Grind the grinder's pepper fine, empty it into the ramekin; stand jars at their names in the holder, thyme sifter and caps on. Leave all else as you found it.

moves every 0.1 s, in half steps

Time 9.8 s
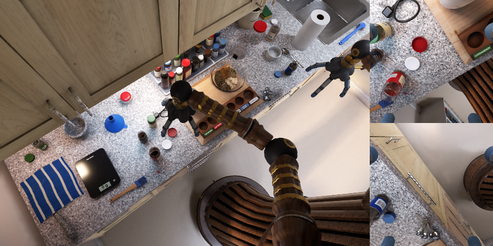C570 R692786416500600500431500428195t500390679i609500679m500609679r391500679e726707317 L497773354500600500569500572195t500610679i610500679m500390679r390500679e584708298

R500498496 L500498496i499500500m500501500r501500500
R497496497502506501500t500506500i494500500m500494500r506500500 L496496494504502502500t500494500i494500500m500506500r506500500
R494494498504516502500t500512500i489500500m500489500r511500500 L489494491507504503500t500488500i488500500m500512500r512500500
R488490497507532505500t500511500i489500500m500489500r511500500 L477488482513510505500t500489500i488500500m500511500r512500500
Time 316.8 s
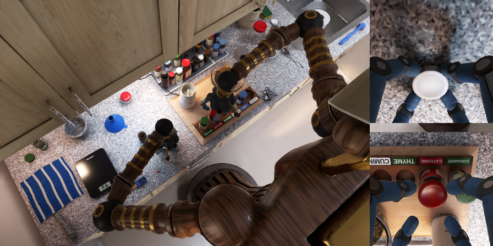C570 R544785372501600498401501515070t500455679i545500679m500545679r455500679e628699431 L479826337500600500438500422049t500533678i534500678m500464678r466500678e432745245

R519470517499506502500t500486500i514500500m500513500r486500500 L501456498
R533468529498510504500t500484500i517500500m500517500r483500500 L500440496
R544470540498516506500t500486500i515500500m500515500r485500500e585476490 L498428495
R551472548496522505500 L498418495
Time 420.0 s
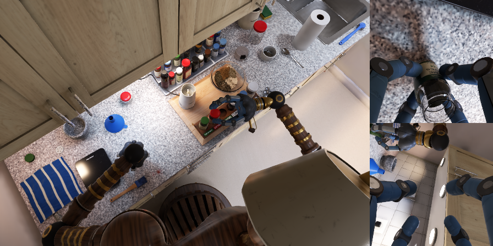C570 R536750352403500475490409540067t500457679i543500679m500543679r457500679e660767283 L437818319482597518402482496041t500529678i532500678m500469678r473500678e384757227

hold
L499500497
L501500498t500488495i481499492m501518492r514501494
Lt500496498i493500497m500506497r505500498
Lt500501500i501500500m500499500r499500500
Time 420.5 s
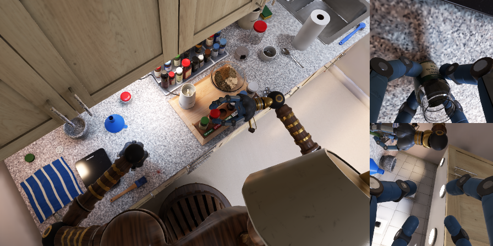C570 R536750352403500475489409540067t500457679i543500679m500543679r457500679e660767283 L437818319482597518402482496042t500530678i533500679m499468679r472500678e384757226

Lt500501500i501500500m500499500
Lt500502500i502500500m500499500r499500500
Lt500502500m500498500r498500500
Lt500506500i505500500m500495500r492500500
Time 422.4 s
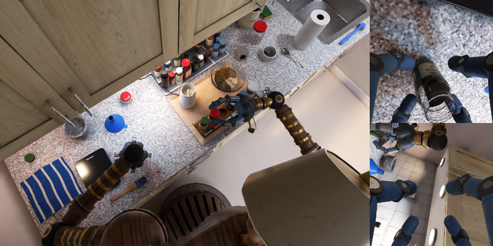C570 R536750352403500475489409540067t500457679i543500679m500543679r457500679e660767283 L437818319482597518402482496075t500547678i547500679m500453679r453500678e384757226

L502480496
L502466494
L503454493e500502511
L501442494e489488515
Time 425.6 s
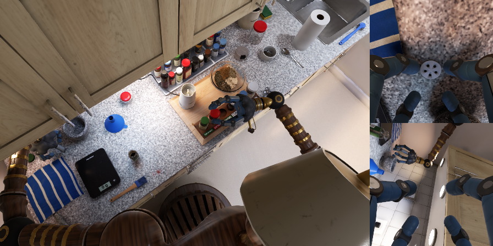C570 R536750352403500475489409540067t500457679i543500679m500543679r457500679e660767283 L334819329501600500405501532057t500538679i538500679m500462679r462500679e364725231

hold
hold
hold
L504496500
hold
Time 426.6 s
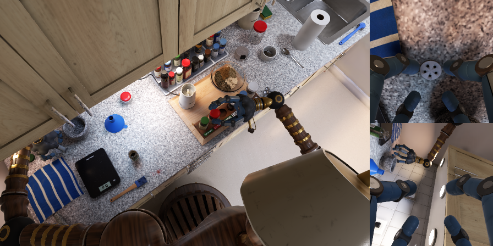C570 R536750352403500475489409540067t500457679i543500679m500543679r457500679e660767283 L334821329501600500405501532057t500538679i538500679m500462679r462500679e365725232

L503530497
L503532497
L503528499
L503518499
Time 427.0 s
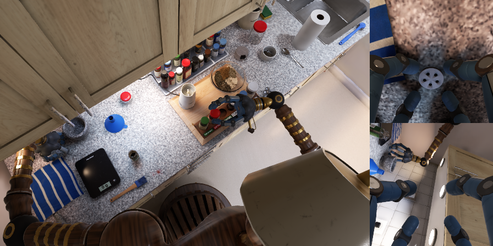C570 R536750352403500475489409540067t500457679i543500679m500543679r457500679e660767283 L334828329501600500405501532057t500538679i538500679m500462679r462500679e366729233

L503508499
Lt500501500
hold
Lt500497500i497499500m500503500r503500500
Lt500495500i495499500m500505500r505500500
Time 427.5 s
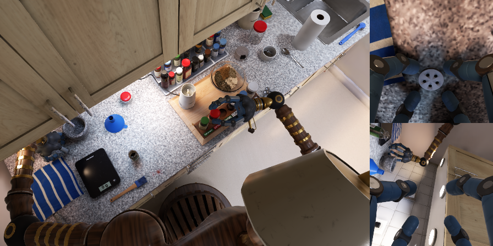C570 R536750352403500475489409540067t500457679i543500679m500543679r457500679e660767283 L334828329500600500405500532056t500538679i538500679m500462679r462500679e366730233

Lt500495500
Lt500495500i495500500m500505500r505500500
Lt500495500i495500500m500505500r505500500
Lt500495500i495500500m500505500r505500500
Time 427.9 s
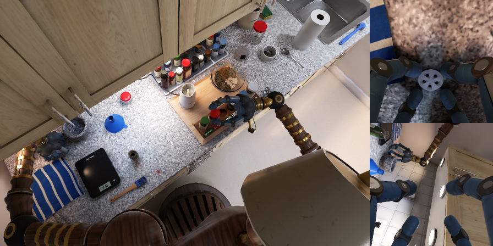C570 R536750352403500475489409540067t500457679i543500679m500543679r457500679e660767283 L334828329500600500405500532044t500531679i532500679m500468679r468500679e366730233

Lt500495500i495500500m500505500r505500500
Lt500495500i495500500m500505500r505500500
Lt500495500i495500500m500505500r505500500
Lt500495500i495500500m500505500r505500500
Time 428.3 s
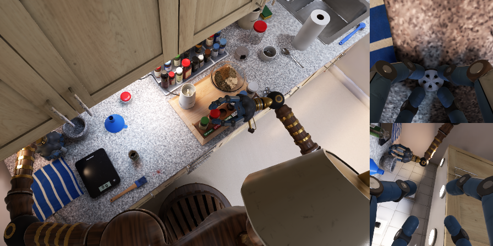C570 R536750352403500475489409540067t500457679i543500679m500543679r457500679e660767283 L334828329500600500405500532033t500526679i527500679m500474679r474500679e366730233

Lt500499500i499500500m500501500r502500500
Lt500497498i495500497m500505497r505500497
Lt500495497i492500496m500508496r508500496
Lr507500496
Lm500506497
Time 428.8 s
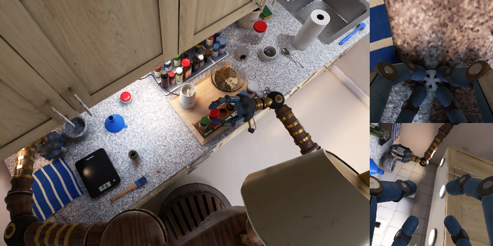C570 R536750352403500475489409540067t500457679i543500679m500543679r457500679e660767283 L334828329500600500405500532028t500524678i524500678m500476678r477500678e366730233

Li494500497
hold
Lt500495498i494500498m500506498r506500498
L503498497i493500497m500507497r507500497
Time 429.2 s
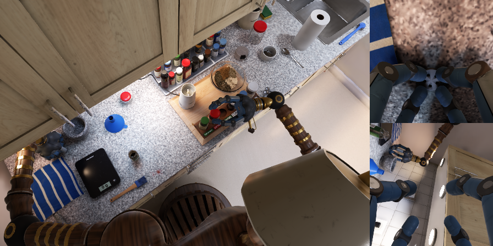C570 R536750352403500475489409540067t500457679i543500679m500543679r457500679e660767283 L335828329500600500405500532023t500521677i523500678m500478677r478500677e366730233

L503490497t500495497i491500496m500508496r508500496
L502476496t500496498m500508496r509500496
L504462495e491478496
L514454487500498500500
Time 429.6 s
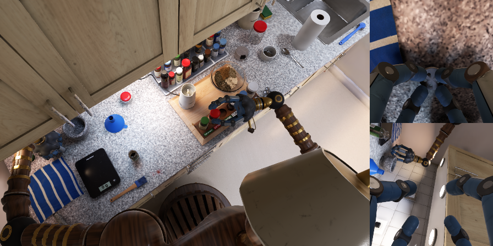C570 R535750352403500475489409540067t500457679i543500679m500543679r457500679e660767283 L335824328500600500405500532022t500521677i523500678m500479677r478500678e365727231

L529452478500496500500
L547456470500494500500
L563464464501494498500
L580474466501496498500
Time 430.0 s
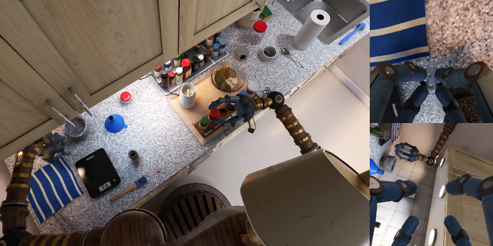C570 R536750352403500475489409540067t500457679i543500679m500543679r457500679e660767283 L346814321500600501404500528022t500521677i523500678m500479677r478500678e365725221

L590480473501496498500e506502461
L598486485
L600488495
L602490500
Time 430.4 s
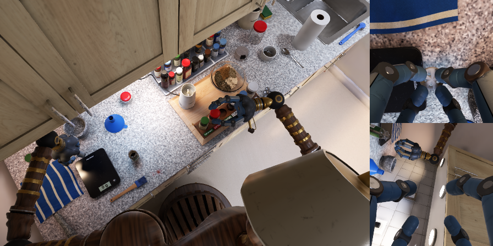C570 R536750352403500475489409540067t500457679i543500679m500543679r457500679e660767283 L364811319500600502404499527022t500521677i523500678m500479677r478500678e366726215

L603486503500502500500
L602482505500504500500
L602480505
L600478501499502497500
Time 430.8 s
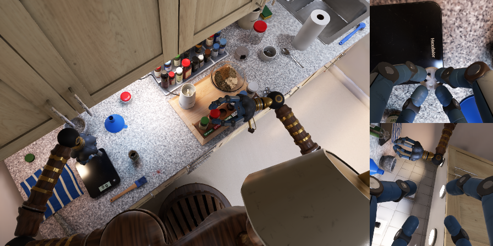C570 R536750352403500475489409540067t500457679i543500679m500543679r457500679e660767283 L389807320499600502404499528022t500521677i523500678m500479677r478500678e367729217

L598474500501504498500
L594470499
L593468496
L593468496
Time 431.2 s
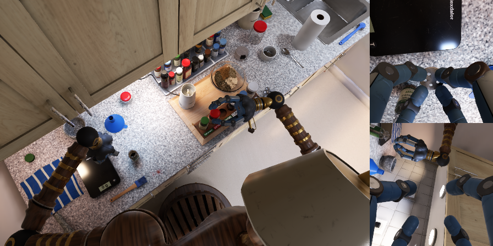C570 R536750352403500475489409540067t500457679i543500679m500543679r457500679e660767283 L409801320500600502405499530022t500521677i523500678m500479677r478500678e368731222

L593468496498502499500
L595470497
L596474500498502499500
L591482502
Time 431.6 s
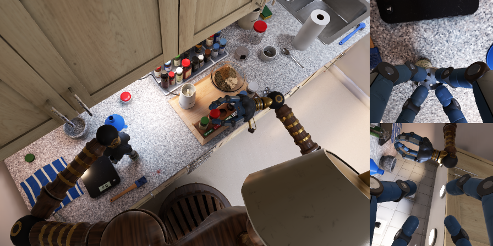C570 R536750352403500475489409540067t500457679i543500679m500543679r457500679e660767283 L430795320499600502405499531022t500521677i523500678m500479677r478500678e368734233

L581488504497502497500e510510569
L559494504e504498556
L536496502e499488539
L515498500
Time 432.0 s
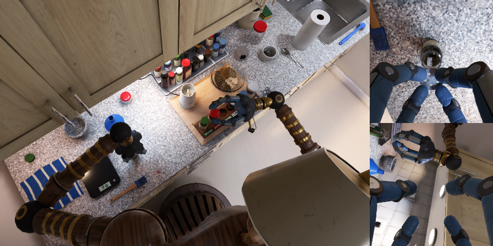C570 R536750352403500475489409540067t500457679i543500679m500543679r457500679e660767283 L441794321500600500405500532022t500521677i523500678m500479677r478500678e369734245

L503498497500500500500
hold
hold
hold
hold
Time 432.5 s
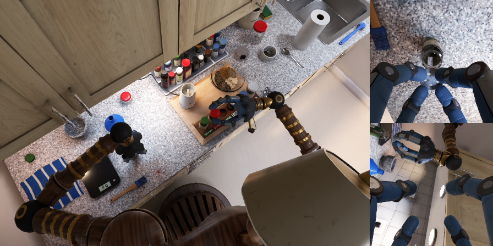C570 R536750352403500475489409540067t500457679i543500679m500543679r457500679e660767283 L441794321500600500405500532022t500521677i523500678m500479677r478500678e369734246

L500500500
L498500499
L499500497
hold
hold
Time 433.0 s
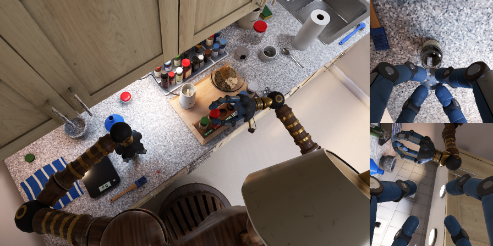C570 R536750352403500475489409540067t500457679i543500679m500543679r457500679e660767283 L441794321500600500405500532022t500521677i523500678m500479677r478500678e369734246

hold
L497504497
L494508493
L491514492
L487520490
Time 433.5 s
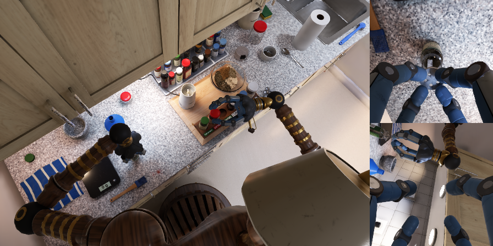C570 R536750352403500475489409540067t500457679i543500679m500543679r457500679e660767283 L439796320500600500405500532022t500521677i523500678m500479677r478500678e369734243

L489522491
L492518492
L496512494
hold
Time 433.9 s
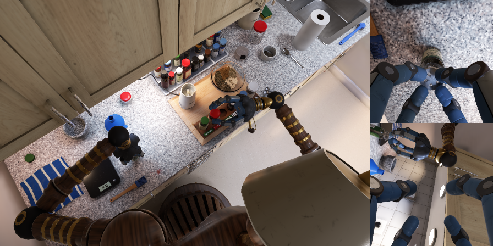C570 R536750352403500475489409540067t500457679i543500679m500543679r457500679e660767283 L437800319500600500405500532022t500521677i523500678m500479677r478500678e369735240

L500500500
hold
hold
hold
L502500496
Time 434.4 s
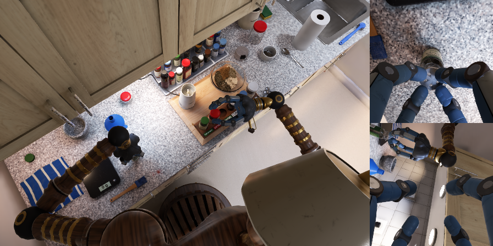C570 R536750352403500475489409540067t500457679i543500679m500543679r457500679e660767283 L437800319500600500405500532022t500521677i523500678m500479677r478500678e369735240

L502502496
L501506498
L501508498
L501508498
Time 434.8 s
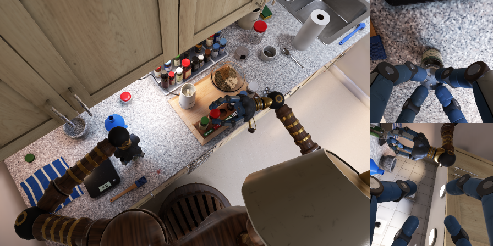C570 R536750352403500475489409540067t500457679i543500679m500543679r457500679e660767283 L437802319500600500405500532022t500521677i523500678m500479677r478500678e369736240

L501508498
L502508496
L502512496
L501516498
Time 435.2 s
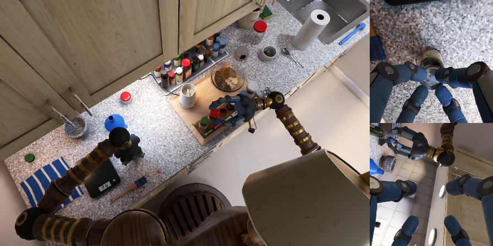C570 R536750352403500475489409540067t500457679i543500679m500543679r457500679e660767283 L437803319500600501405500532022t500521677i523500678m500479677r478500678e370736240

L499522497
L499524497
L499526497
hold
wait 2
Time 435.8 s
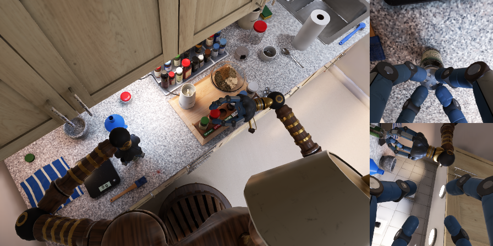C570 R536750352403500475490409540067t500457679i543500679m500543679r457500679e660767283 L437803319500600501405499532022t500521677i523500677m500479677r478500677e370736240

L499522497
L499518497
L499510497
L499502497
L501494498
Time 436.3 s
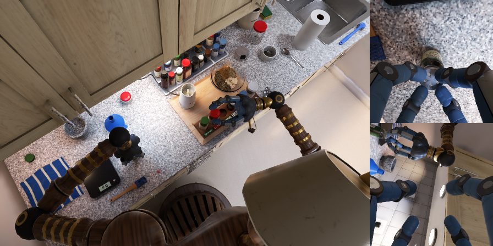C570 R536750352403500475489409540067t500457679i543500679m500543679r457500679e660768283 L437803319500600500405500532022t500521677i523500677m500479677r478500677e369736240

L502486496
L502484496
L502488496
L501492498
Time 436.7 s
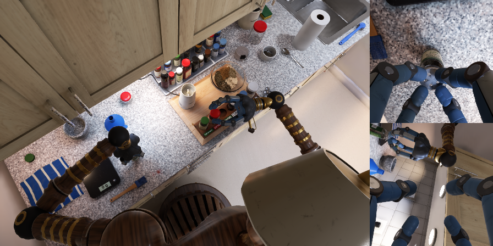C570 R536750352403500475489409540067t500457679i543500679m500543679r457500679e660767283 L437800319500600500405500532022t500521677i523500678m500479677r478500678e369735240

hold
hold
hold
hold
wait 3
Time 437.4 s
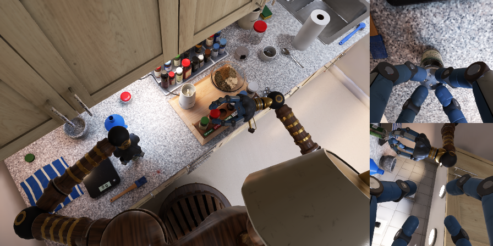C570 R536750352403500475489409540067t500457679i543500679m500543679r457500679e660767283 L437800319500600500405500532022t500521677i523500678m500479677r478500678e369735240

hold
L501504498
L501508498
L501510498
L502510496
